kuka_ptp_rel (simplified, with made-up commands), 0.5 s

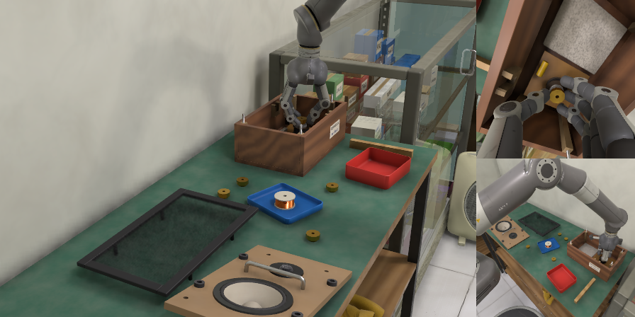R joints 32 59 -10 75 1 53 -72, 598 -404 78, 5 1 -100, 98 19 5, 23, tips 0 -21 175, 30 17 176, 0 25 178, -30 14 176. Torso joints 843. Base. Camera 378 1218 683, 22 -88 -41, -97 -24 -1

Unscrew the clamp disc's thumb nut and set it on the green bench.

PTP_REL {A1 8.32, A2 1.70, A3 13.55, A4 -4.26, A5 -17.10, A6 5.07, A7 -50.29}
GRIP(8.4)
